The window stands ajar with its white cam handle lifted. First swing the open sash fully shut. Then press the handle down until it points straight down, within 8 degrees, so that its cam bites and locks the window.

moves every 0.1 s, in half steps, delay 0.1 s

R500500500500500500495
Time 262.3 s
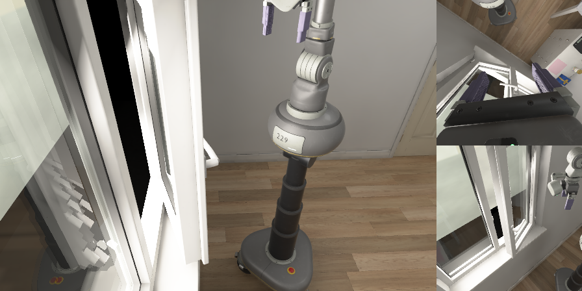C536 R544557450500600500573500432094e590515519

R497506497502500504500
R490518494502500513491
R478538486505498525500
R467556480509496536486
R458568475509492545500
R454572471511490549496
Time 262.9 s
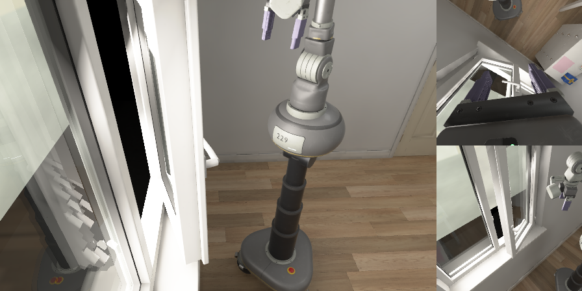C536 R541562448490599502573509432080e590515519

R451574471511488552500
R452574473511484552495
R452574473510482550500
R452572473510480550496
R452570473511478549500
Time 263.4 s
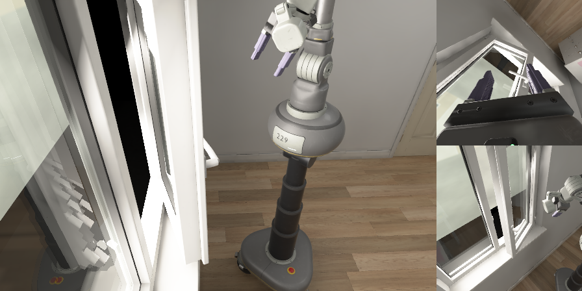C536 R532576443458591508571538440071e589515516

R452570473512476547495
R452568473512474544500
R452566473512470544495
R454564474512470544500
R455564475513468543496
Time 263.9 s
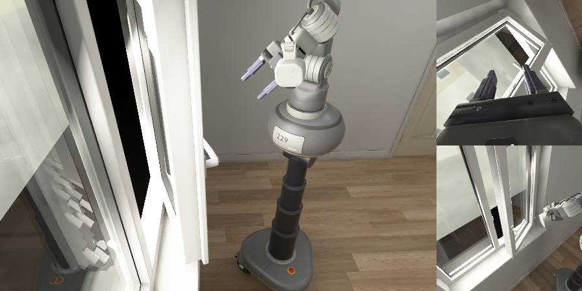C536 R523590438432573506563563454057e585517510

R457562474515466541500
R458562475513466540496
R458560475515464539500
R460558476515464539500
R461558478516464537500
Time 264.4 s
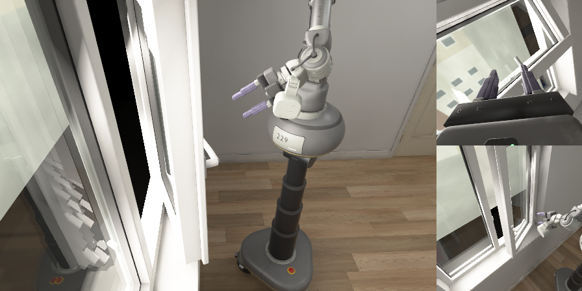C536 R514601433414551496550582473049e580520501

R463556476516464537500
R464556477517462535500
R464554477517462535500
R467550480517464533500
R470546483515468529500
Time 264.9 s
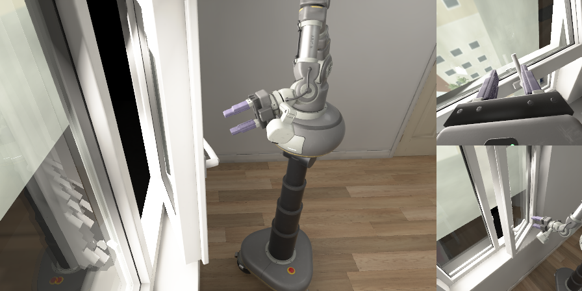C536 R506612429407530478532594494049e572526489

R478538486512472523500
R483528489509478518500
R491518492505486512500
hold
hold
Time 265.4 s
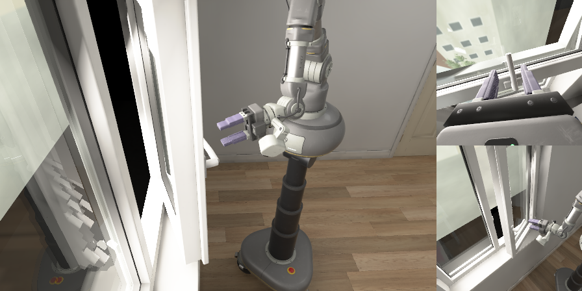C536 R502620426409518464517598506049e564532482

hold
hold
hold
R496500499
R477504493
R453510484
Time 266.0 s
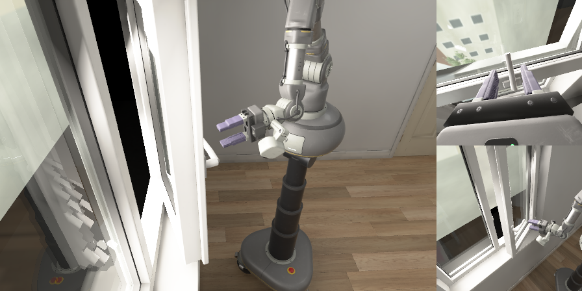C536 R501620425409517463516599507049e564533481

R431516476
R421516470
R428514473
R444510479500500500485
R463506487
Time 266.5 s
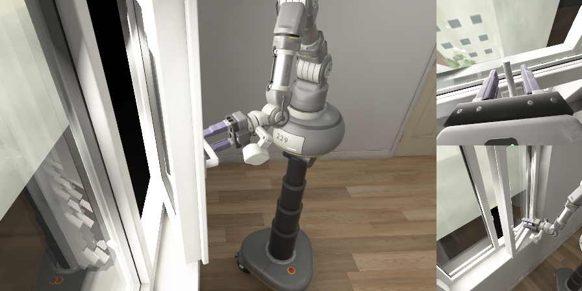C536 R489623421409517463516598506049e558537479

R478502492
hold
hold
hold
R500500500500500500466
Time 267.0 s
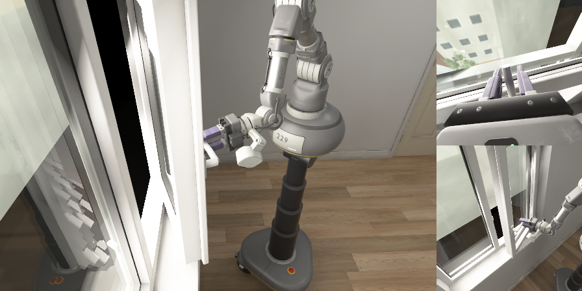C536 R485624419409517463516598507034e556539478

hold
hold
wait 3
R477502491500508500500
R452500480500516500500
R412500468500530500500
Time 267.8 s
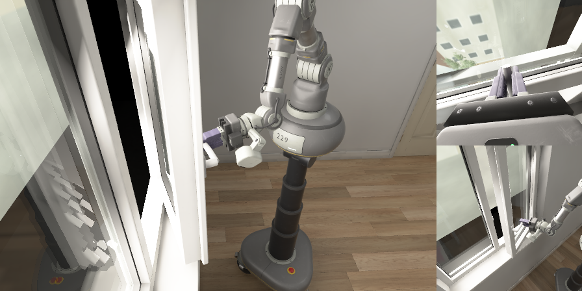C536 R484623419408517464516599506017e556539478

R383500461500538500500
R382500466498538499500
R396500475498530499500
R422500487498522499500
R446500493500514500500
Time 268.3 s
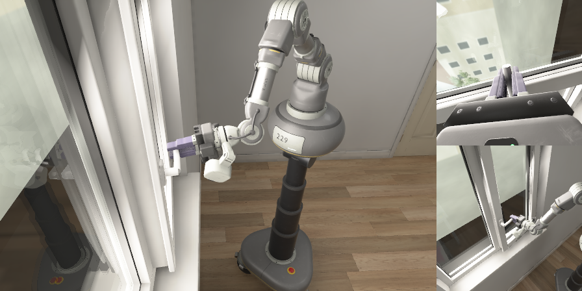C536 R464623412402518488517598503017e550550470

R463500497500510500500
R472500500500508500500
R479500500
R482500500499504502500
R486500501
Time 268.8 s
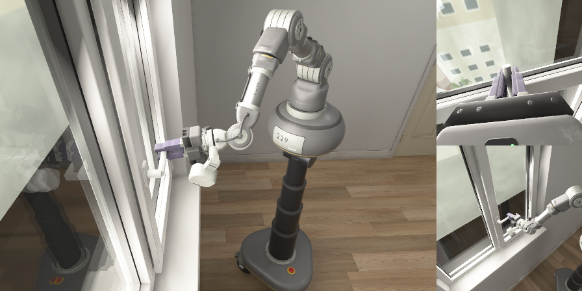C536 R457623411402518495518598501017e547555467

R486500501499502502500
hold
hold
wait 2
R492512501490500499500
R493526499480500499500
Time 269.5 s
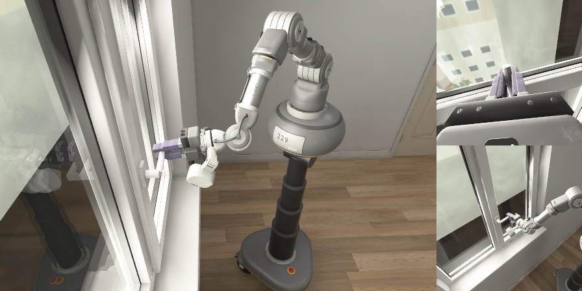C536 R456623411402517496517599501017e547557467

R494542495466500497500
R494556492451502496500e473532498
R493566486444500495500
R494566482443500493500
R494564476441500495500
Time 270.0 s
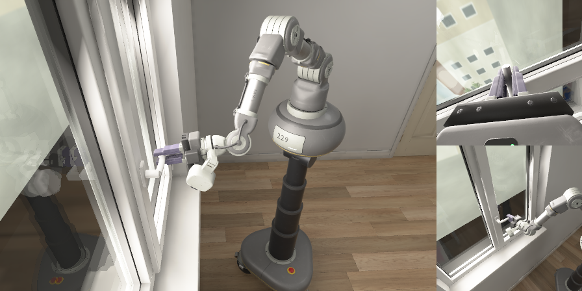C536 R456628410401515493516596479017e544560466

R495562472440500494500
R494560466440498494500
R494556464441498492500
R495554459440498494500
R495550456440498494500
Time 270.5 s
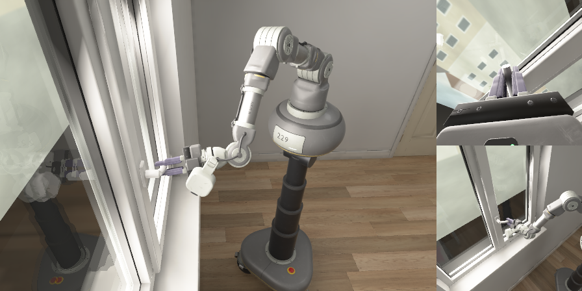C536 R456636407402512488517582445017e540567465

R494548451440498494500
R496544446440498494500
R497540445440496494500
R498534441440496494500
R498530438441496495500
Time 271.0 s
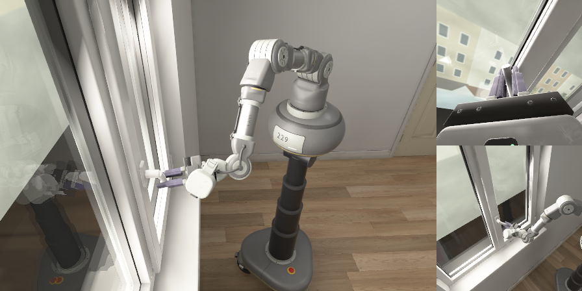C536 R456642401402509484518556419017e537575463

R497526435440496496500
R499520433440496496500
R499514433440496496500
R499510436446496496500
R499506442453496497500
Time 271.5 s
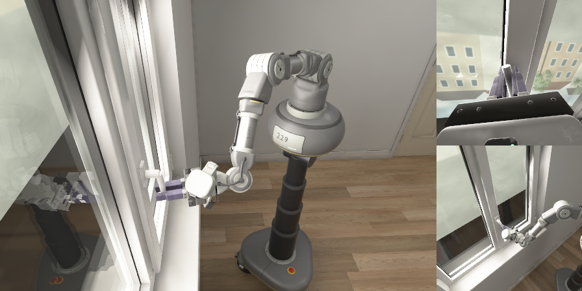C536 R457645393402504481519523405017e536584460

R499502449463496497500
R499500455472496500500
R498498459480496499500
R498498462484496500500
R498498465
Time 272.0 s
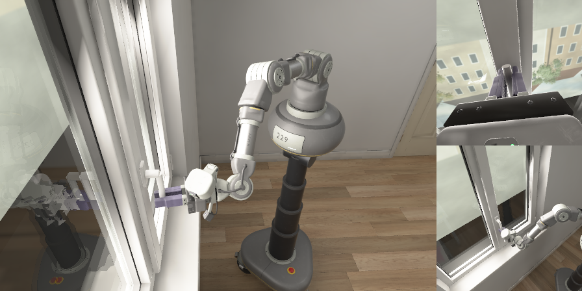C536 R457646388402501481519504402017e536590458

R498498465
hold
hold
hold
hold
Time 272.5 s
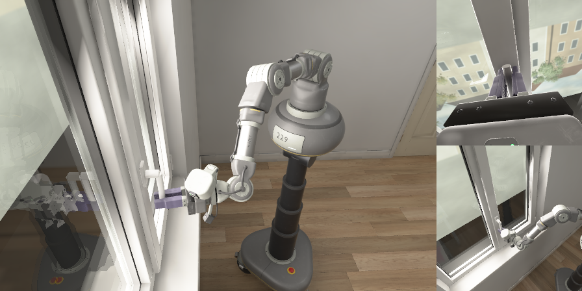C536 R457646387402500481519500402017e536592458

R499498486500496500523
R501498498
R502498501e488484514
R504498501
R507498501
R509498508500498500504
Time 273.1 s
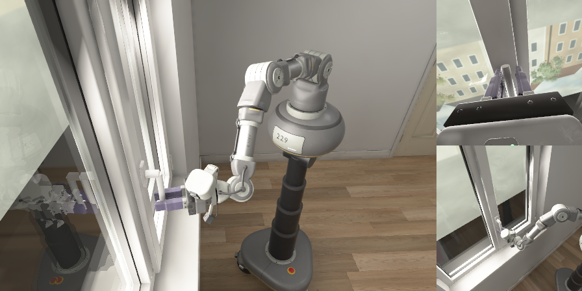C536 R457646386402500480520500402039e535590459

R524498512
R544498513500500500540
R580498518500500500540
R608498521500500500530
R622498522
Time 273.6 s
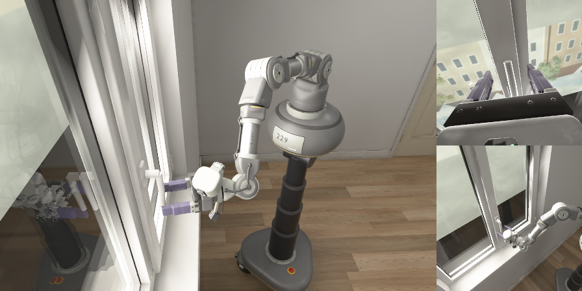C536 R463646389402500479521500402083e536586459

R620498523
R598498520
R574500515
R545500509
R523500507
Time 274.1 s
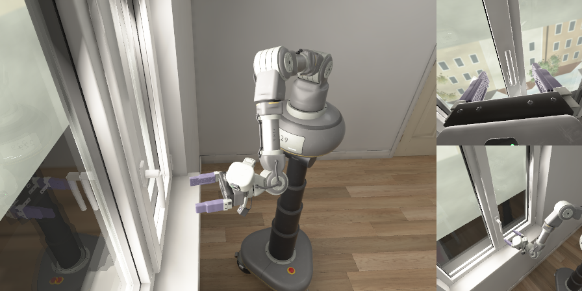C536 R483645393402500478522500402094e541579458

hold
hold
hold
hold
hold
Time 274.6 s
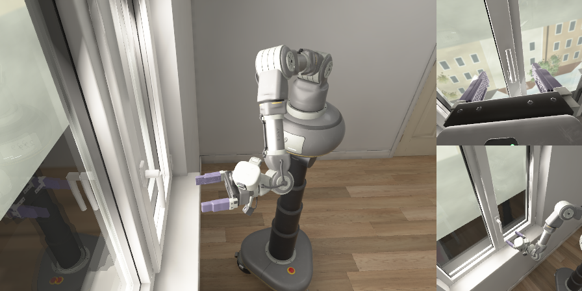C536 R486646393402500479521500402094e542578457

hold
hold
hold
hold
hold
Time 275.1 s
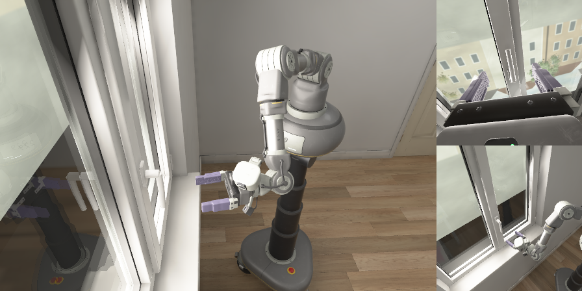C536 R486646393402500479521500402094e542578457

done
